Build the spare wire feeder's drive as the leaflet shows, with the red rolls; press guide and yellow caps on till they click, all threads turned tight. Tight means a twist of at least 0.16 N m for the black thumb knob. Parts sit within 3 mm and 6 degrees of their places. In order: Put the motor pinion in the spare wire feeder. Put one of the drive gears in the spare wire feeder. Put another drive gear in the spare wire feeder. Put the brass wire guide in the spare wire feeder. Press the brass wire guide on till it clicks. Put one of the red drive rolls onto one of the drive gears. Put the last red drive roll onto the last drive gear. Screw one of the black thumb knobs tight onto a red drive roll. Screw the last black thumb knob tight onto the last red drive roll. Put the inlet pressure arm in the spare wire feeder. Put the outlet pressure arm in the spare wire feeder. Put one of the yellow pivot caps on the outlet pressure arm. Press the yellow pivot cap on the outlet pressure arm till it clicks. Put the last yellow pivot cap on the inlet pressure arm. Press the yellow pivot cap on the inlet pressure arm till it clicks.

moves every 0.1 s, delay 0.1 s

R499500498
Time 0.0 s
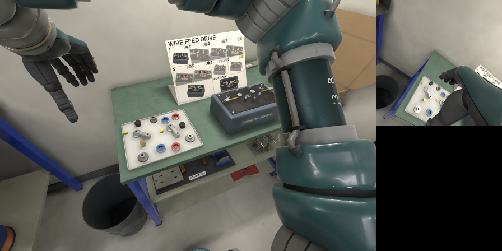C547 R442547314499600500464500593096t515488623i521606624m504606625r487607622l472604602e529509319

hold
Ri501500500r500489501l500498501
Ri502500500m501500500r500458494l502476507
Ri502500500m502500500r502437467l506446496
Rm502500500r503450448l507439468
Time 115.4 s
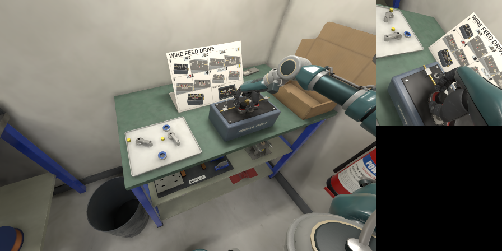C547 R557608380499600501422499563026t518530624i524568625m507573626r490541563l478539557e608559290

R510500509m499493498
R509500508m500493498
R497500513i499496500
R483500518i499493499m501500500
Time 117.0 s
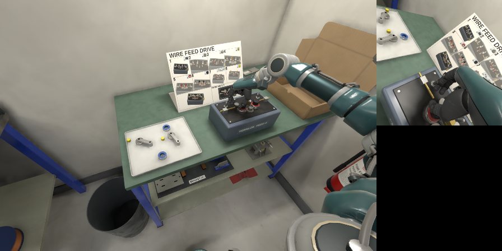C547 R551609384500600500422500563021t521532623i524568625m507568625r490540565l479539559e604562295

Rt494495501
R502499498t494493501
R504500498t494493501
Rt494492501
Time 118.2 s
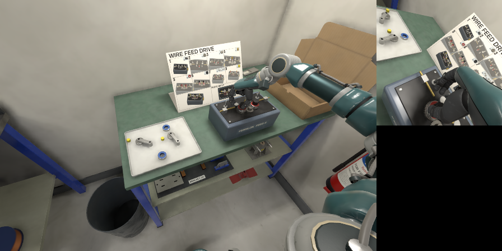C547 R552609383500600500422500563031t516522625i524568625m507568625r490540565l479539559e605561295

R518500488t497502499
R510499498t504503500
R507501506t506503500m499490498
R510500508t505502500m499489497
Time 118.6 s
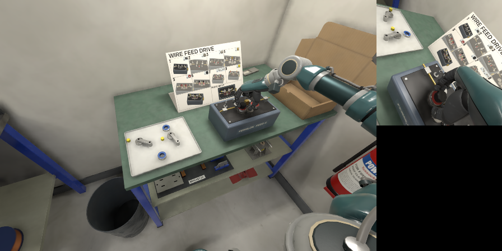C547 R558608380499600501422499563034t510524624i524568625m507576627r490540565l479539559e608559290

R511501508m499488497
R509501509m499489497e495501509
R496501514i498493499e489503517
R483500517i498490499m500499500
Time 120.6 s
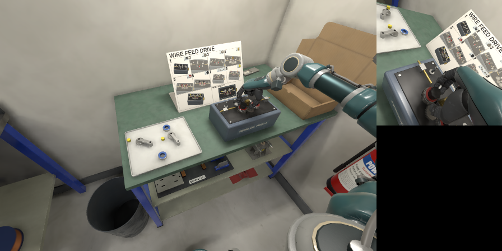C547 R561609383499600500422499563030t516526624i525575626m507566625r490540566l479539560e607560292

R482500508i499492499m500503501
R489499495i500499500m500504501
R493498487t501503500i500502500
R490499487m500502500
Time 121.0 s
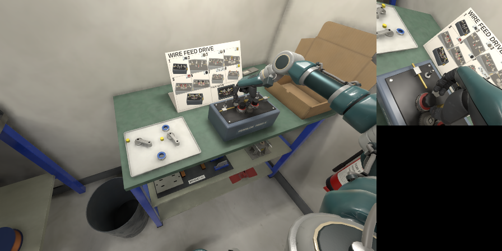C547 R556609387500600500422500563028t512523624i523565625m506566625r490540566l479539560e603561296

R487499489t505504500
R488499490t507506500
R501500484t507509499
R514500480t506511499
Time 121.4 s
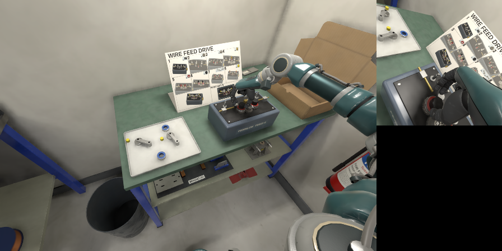C547 R553609383500600500422500563034t513519625i523568625m506568625r490540566l479539560e604561295

R518499488t502506499
R512499500t499500500
R509501507t497497500m500493498
R510500509m499491498
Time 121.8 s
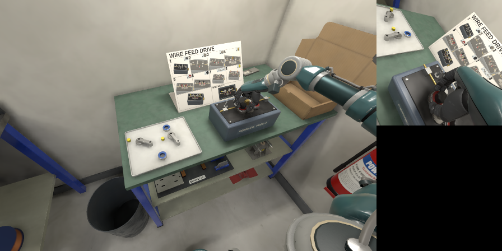C547 R558609380500600501422499562028t518529624i523568625m507575627r490540566l479539560e608559290

R511500508m499490497
R509500509i500497500m499490498
R496500514i499494499m500493498
R483501517i499491499m500499500
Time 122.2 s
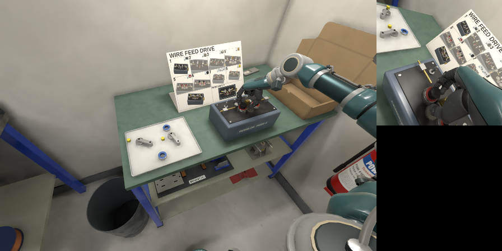C547 R561609383499600500422499563029t515526624i525575626m506566625r490540566l479539560e607560292

R482500508i499492499m500503501
R489499495i500499500m500504501
R493498487i500502500
R491499487t504503500
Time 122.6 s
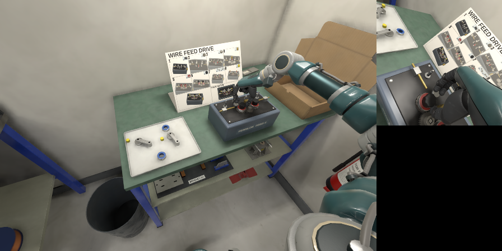C547 R556609387500600500422500563028t512523624i523565625m506566625r490540566l479539560e603562296

R487499489t506504500
R486499492t508506500
R489499495t508509499
Rt506512499
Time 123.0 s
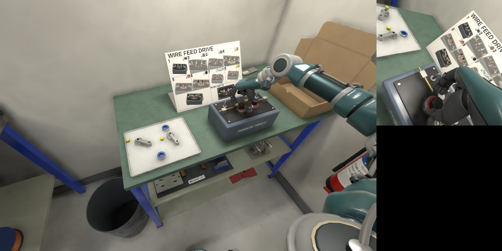C547 R553609384500600500422500563035t513518625i524568625m506567625r490540566l479539560e604561295

Rt503512498
Rt500511498
hold
Rt497507499
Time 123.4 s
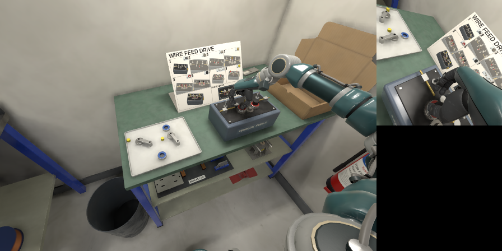C547 R552609383500600500422500563027t520526624i524568625m506567625r490540566l479539560e605561295

R501499498t496506499
R510499489t495505499
R520499482t494503499
R520499487t494500500
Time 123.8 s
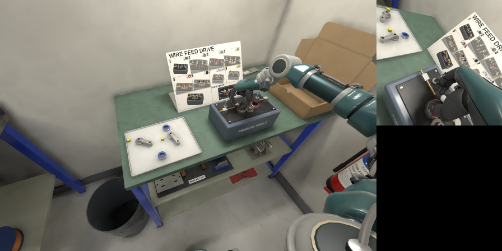C547 R553609382500600500422500563021t519532624i524568625m506568625r490540566l479539560e606561293

R512499498t498495501r500500501
R508501506t500494501
R510500509t501495501m499491498
R511500508m499489497
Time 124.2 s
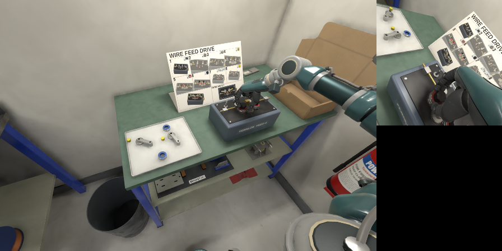C547 R558609380499600500422499563028t514529624i524568625m507575627r490540566l479539560e608560290

R511500509m499489497
R499501515i498496500e490503516
R485501518i498492499m500495499e485505522
R482499509i498492499m500502501e490504514
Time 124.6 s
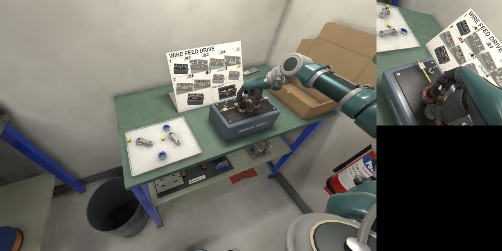C547 R560609385499600500422499563027t515526625i524573626m506564624r490540566l479539560e606561294

R488499495i500499500m501504502e499501502
R493498487m500504501e505496494
R491499487t504502499m500503500e504496495
R488499489t508502500e502499497
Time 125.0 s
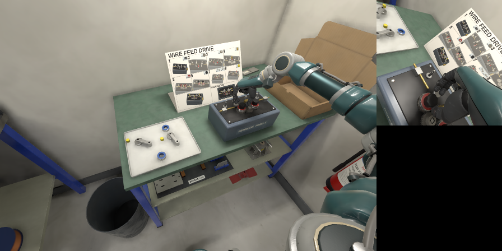C547 R556609386500600500422500563027t509524624i523567626m506566625r490540566l479539560e604561295

R487499491500499500500t510504500
R498499494500495500500t511507500
R511499496500491501500t510511499
R514499499500493501500t506511498
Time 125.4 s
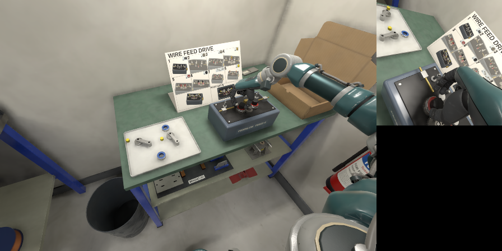C547 R553609383501600500421500561033t515520625i523567626m506568625r490540566l479539560e604560295

Rt503508498
R501499499500499500500t500504499
Rt498502500
Rt496501500
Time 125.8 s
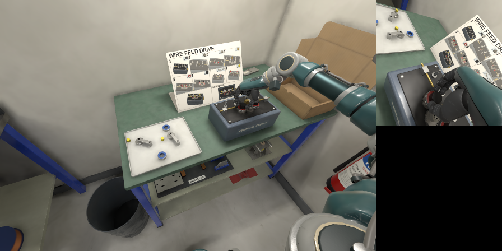C547 R557609383500600500417500556024t521529624i523567626m506568625r490540566l479539560e605560294

R499499498500501500500t495498501i500494500m500496501
R499499499500502500500t495497500m500496500
R500499499500502499500i500494499m500495500
R500499498500502499500t498498500i500499499m500494500
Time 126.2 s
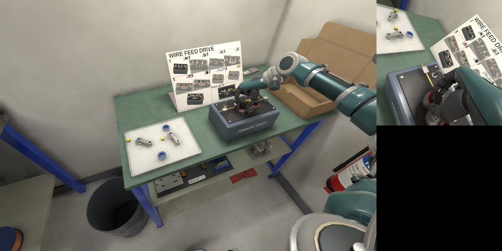C547 R557609383500600500418500557023t516527624i524564626m506565625r490540566l479539560e605560294

R500499498500503500500
R500499498500504500500t500505499i499495499m500498499r500500499
R500500498500508500500t501518495i498489497m500492495r500500498l500500498
R501500498500513500500t503529490i498483495m499487493r500500497
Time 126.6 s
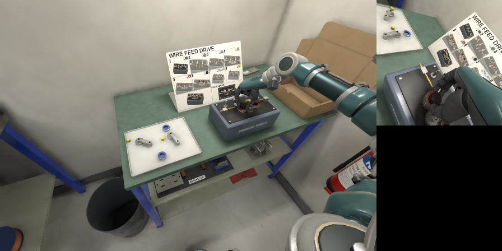C547 R557609383500600500420500560021t515527624i524563626m506563626r490540566l479539560e605560294

R501499498500517500500t504531488i497482494m499485493r500500497l501500497
R500499498500519499500t505531488i497481493m499484493r500500497
R500499499500520499500r500500497l501501497
R501500499501520500500r500500497
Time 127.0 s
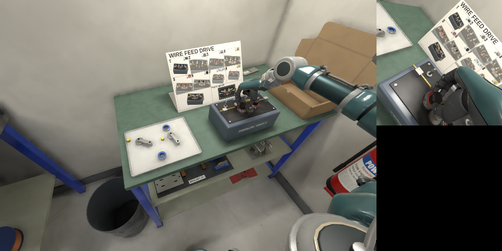C547 R557609383500600500436500577017t512530623i525561626m505562625r490540562l479539556e607559291

R501500499501519500500t509530488r500500497l500500498
R501500499500519499500r500501497l500500498
R501500499500519499500
R501500499500519500500t511530488r500501498l500501498
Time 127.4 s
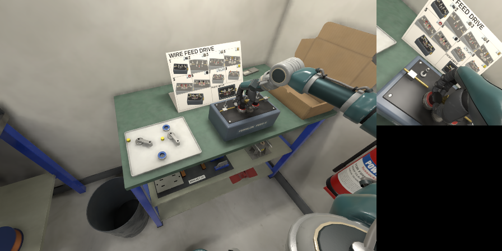C547 R557609383500600500458500591016t510530623i526560625m505561625r490540559l479540553e608558290

R501500499500517500500
R501500499500513499500t513531487r499501499
R501500499500509499500
R502500499500507499500t515531487i495483493r500501499l500501499
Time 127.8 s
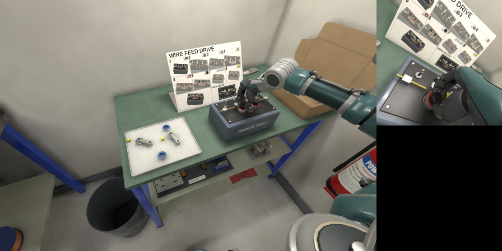C547 R557609383500600500477500597016t509530623i526559625m505562625r490541557l479541552e608558290

R502500499500507500500
R502500499500507500500
R502500499500507500500t516531486i495482492r499502499
R500499499500499500500
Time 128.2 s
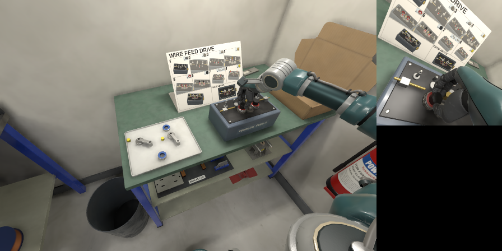C547 R557609383499600501485499599016t510530623i526559625m505562625r490542556l478542551e608559290

hold
hold
Rt516532486i493481491
hold
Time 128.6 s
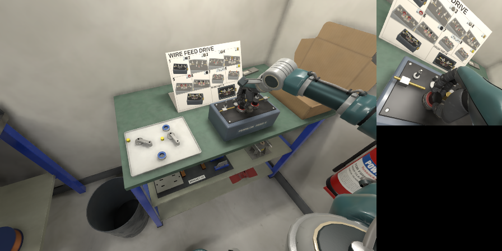C547 R557609383499600501483499598016t511530623i527560625m505561625r490543556l478542551e608559290

Rt513526490i495483493m500488494
Rt505511497i500492497m501495498
R499499498500500500500t499500500i502499500m500501500
Rt499500500i501500500m500502500
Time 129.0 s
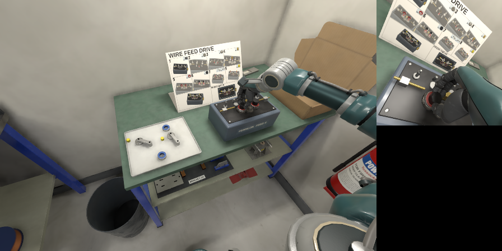C547 R557609383499600501483499599018t512529624i525561625m505561625r490543556l478542551e608559290

R499497498500501500500t500499500i501501500m500502500
R497490498t501499500i501501500m500502500
R493482497500500500500t502496500i501505500m500505500r500499501l500500501
R480479494500490500500t503493500i499509499m500507500r500498504l500498504
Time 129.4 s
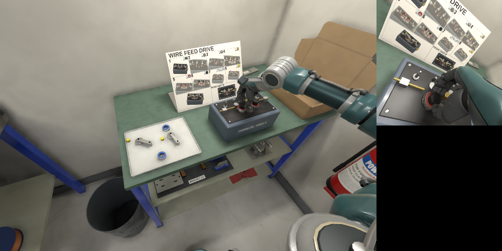C547 R556607383499600501483499599022t511527624i527563626m505564625r490543556l478542551e608558290

R467482491500478500500t503496500i498508499m501506500r500499503l500499503
R457489489500471500500i497504500r500499506l501498505
R453494488500469500500l501500503
R452498487500469500500t501500501r500500504l500500503
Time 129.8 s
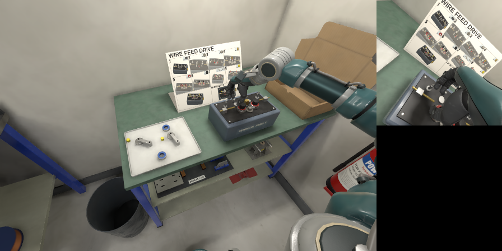C547 R543601380499600500455500589034t514522624i524572625m506571625r490541561l478540556e606559293

R453499487500469500500r500500502l500500502
R453499487500469500500r500500502
R453499488500469501500l501500501e480507523
R453500487500470501500l501500501e477508524
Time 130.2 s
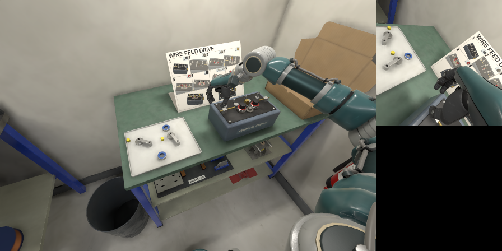C547 R524601375500600500422500562034t515522625i524571625m506571625r490541564l478540558e600562301

R454502487500470500500r500499501e474509525
R454505487500469500500e471509526
R454508488500469500500
R454510488500469500500
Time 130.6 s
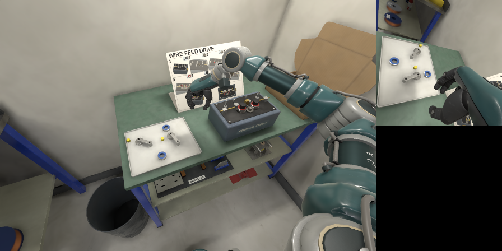C547 R506602371500600500403500524034t515522625i524571625m506571625r490540566l479540559e590565311

R455513487500469500500
R457516487500470500500
R458519488500470500500
R458520488500469500500
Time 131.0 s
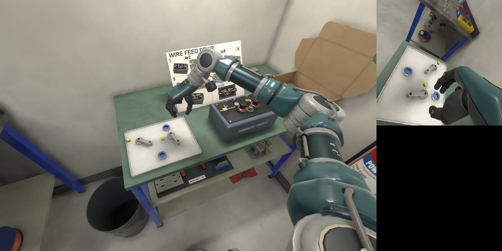C547 R488608366500600500402500481034t515522625i524571625m506571625r490540566l479540559e575570321

R458520488500469500500
R458520488500469500500
R458520489500470500500e441505511
R458521489500470500500e437502508
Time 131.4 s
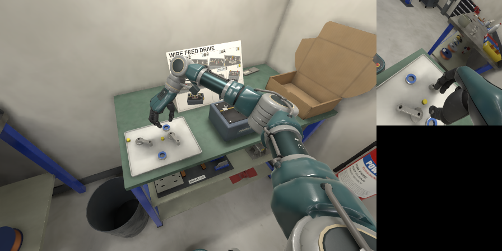C547 R472616362500600499419500441034t515522625i524571625m506571625r490540566l479540559e554575327

R459521489501469500500e434500504
R460523489501469500500e431500498
R462524489501470500500
R471526491500476500500
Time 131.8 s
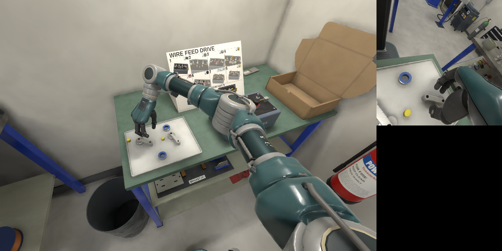C547 R456626358500600500451500413034t515522625i524571625m506571625r490540566l479540559e529575329

R482524494500483500500
R494516497501491500500
R499506498
hold
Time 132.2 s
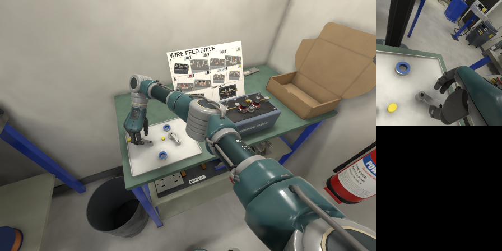C547 R450634357500600500470500405034t515522625i524571625m506571625r490540566l479540559e510576325

R500500498500500500500
R499500498
hold
hold
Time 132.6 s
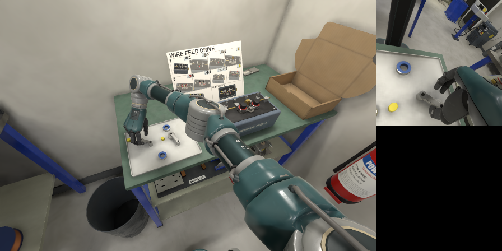C547 R449634357500600500470500405034t515522625i524571625m506571625r490540566l479540559e509576325

hold
hold
R499499499
hold
hold
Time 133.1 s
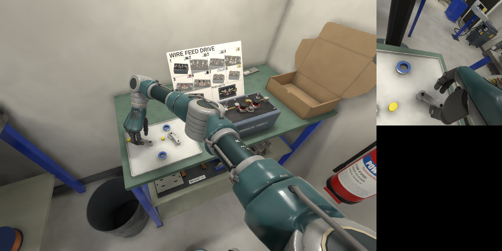C547 R449634357500600500470500405034t515522625i524571625m506571625r490540566l479540559e509576325

hold
R500507497t500503500i500497500m500498500
R500515497t500506500i500495500m500495500
R500516497t500506500i500495500
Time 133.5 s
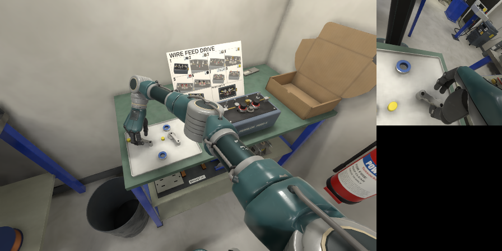C547 R449636357500600500470500405032t515524625i524570626m506570625r490540566l479540559e508576325

R500510498t500506500i500494500m500495500
R500504498t500505500i500495500m500495500
Rt500505500i500494500m500495500
Rt500505500i500494500m500495500
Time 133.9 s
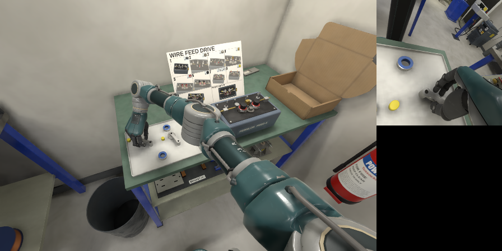C547 R449640357500600500470500405018t515531625i524563626m506563625r490540566l479540559e506578323

Rt500500499i500494500m500495500
Rm500495500
Rt501509498i499496499m500498499
R500500498t502522493i498493496m500495496r500500498l500500498
